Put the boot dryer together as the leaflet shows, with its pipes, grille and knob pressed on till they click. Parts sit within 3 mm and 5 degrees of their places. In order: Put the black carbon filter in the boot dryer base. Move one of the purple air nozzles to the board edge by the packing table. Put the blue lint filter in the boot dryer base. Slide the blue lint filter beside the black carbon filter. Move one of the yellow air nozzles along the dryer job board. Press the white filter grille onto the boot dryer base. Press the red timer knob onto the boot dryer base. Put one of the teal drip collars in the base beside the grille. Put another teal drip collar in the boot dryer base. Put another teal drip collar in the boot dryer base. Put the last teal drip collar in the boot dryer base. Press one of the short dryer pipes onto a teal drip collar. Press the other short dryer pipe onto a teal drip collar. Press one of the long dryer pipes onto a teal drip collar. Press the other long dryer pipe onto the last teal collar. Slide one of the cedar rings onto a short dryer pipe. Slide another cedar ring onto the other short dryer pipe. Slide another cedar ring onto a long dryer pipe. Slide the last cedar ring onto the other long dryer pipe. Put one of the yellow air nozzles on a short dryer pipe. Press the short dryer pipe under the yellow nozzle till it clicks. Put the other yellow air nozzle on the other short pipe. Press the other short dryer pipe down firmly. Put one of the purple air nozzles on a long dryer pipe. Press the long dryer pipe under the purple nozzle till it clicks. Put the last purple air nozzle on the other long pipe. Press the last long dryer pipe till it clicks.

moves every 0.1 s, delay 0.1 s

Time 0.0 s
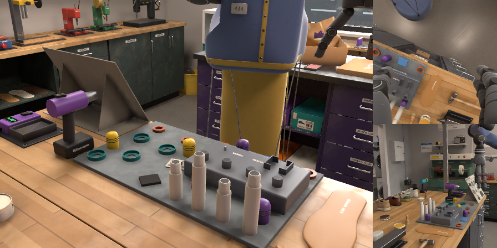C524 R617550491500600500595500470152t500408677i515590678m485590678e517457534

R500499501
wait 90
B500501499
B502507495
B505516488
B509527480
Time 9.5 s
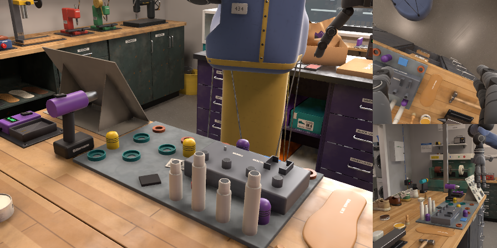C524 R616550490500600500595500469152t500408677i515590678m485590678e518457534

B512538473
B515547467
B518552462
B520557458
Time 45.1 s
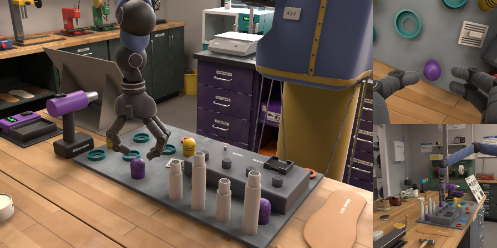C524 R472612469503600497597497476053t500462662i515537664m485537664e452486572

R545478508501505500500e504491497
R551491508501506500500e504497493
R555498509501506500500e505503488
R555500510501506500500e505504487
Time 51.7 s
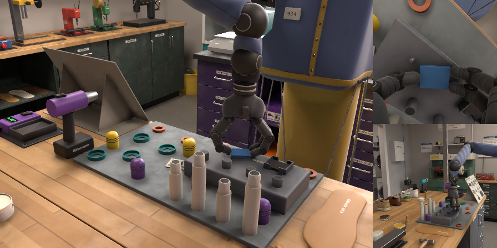C524 R541617475500600499600500495050t500463660i515535662m485535662e470486544

Ri500503505m500503505
hold
hold
hold
R502487501
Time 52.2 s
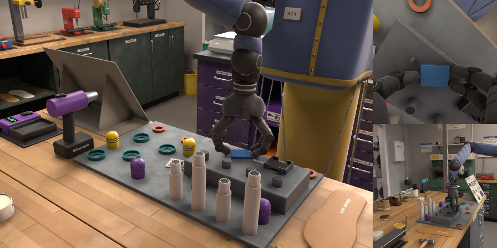C524 R541617475500600499600500495055t500461664i515538667m485539667e470486544

R502475500500499500500e501483505
R501473500500493500500
R501479500501486500500
R502488500501482500500
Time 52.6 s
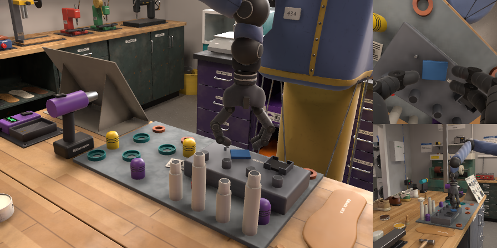C524 R541609475500600499600500499055t500461664i515539667m485539667e470480546

R501495499500482500500
R501499499500482500500
R501499500500482500500e503495499
R502499501500482500500
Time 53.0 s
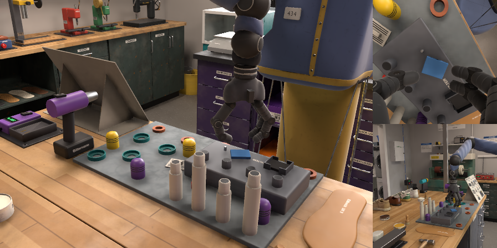C524 R541606475501600499596499526055t500461664i515539667m485539667e471477546

R502499501500481500500
R501499500500481500500
R501498499500482500500
R501499500500482500500
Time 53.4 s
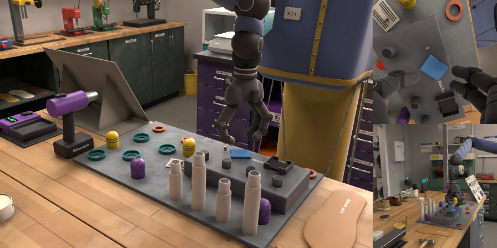C524 R541606475501600500585499552055t500461664i515539667m485539667e472474546

R501499500500481500500e504494498
R501499500500481500500
R502498500500482500500
R502499501500482500500
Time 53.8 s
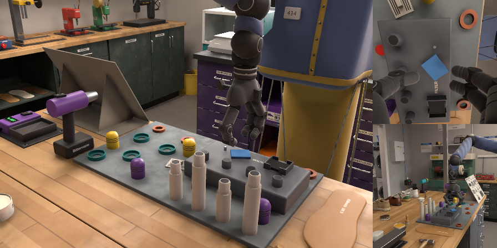C524 R541606475501600500570499572055t500461664i515539667m485539667e474471545

R501499500500482501500
R501499500500482501500
R502499500500482500500
R502498500500482500500e504494499
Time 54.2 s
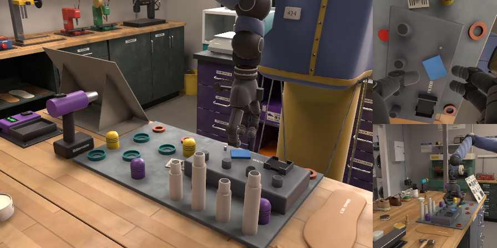C524 R541606475500600501544499590055t500461664i515539667m485539667e475470545

R501499500500482500500
R502500500500482500500
R501503500500483500500
R501511500500488500500
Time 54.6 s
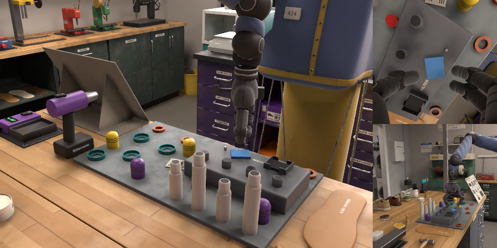C524 R541607475500600501518499598055t500461664i515539667m485539667e477467544

R501518500500493500500
R502514500
R502504501
hold
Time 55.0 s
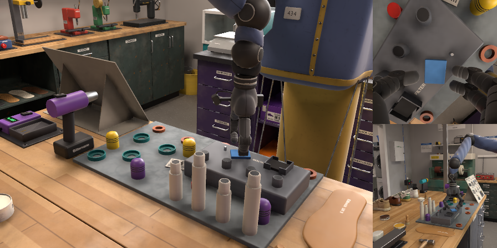C524 R541613475500600501505499600055t500461664i515539667m485539667e477471542

hold
Rt500501499i500496494m500496494
Rt500502497i500499500m500499500
Rt500503497i500500501m500500501
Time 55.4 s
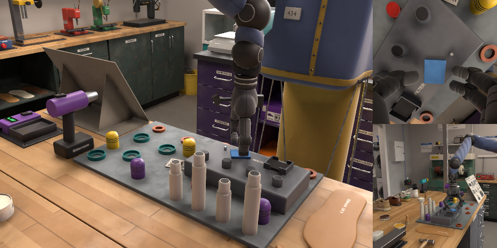C524 R541612475500600501506499600054t500461664i515537666m485537666e477470542

Rt500501499i500501500m500501500
Rt500500501i500498498m500498498
hold
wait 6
R501507500e502504496
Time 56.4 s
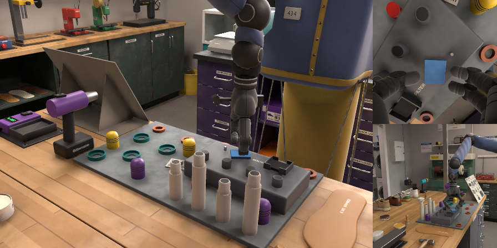C524 R541612475500600501506499600050t500463663i515536664m485536664e477470542

R501514500e502509494
R501514500e501512494
R501511501500500501500e499511496
R502506501e499508497
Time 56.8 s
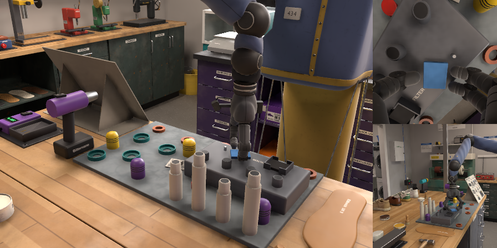C524 R541617475500600501506499600050t500463663i515536664m485536664e478473540

Re499506498
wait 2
R501503502
R501502502
R501502502501500500500
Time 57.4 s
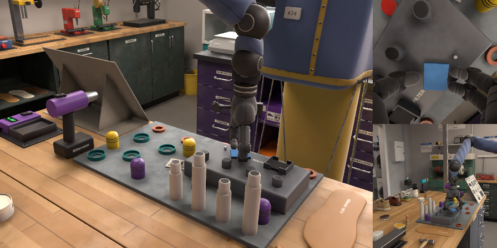C524 R541618475500600500506500600049t500463661i515535664m485535664e478473540

hold
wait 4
R502497501
R502493501502500500500
R502494501
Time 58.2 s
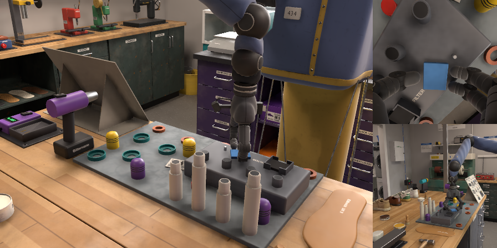C524 R541617475500600501506499600050t500463662i515535664m485535664e477473540

hold
Rt500500498i500500497m500500497
Rt500499500i500501500m500501500
Rt500500501i500500499m500500499
Rt500500499
Rt500501499i500499499m500499499
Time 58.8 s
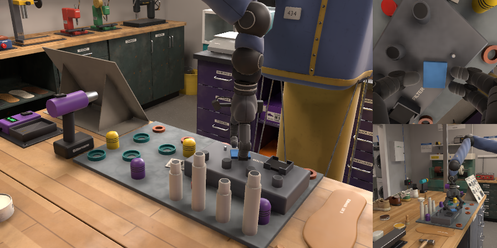C524 R541616475500600502506498600051t500463662i515536663m485536663e478472540

Rt500501497i500499498m500500498
hold
Rt500500499i500500499m500500499
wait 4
R501505500
R501509500499500500500
R501507500
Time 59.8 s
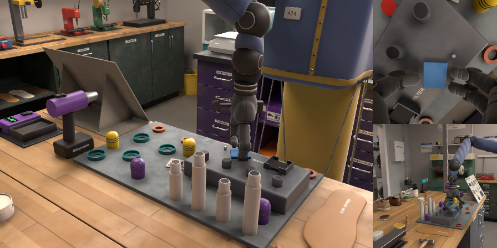C524 R541617475500600502506498600049t500464660i515535661m485535661e478473540

hold
hold
Rt500504500i500495500m500495500
hold
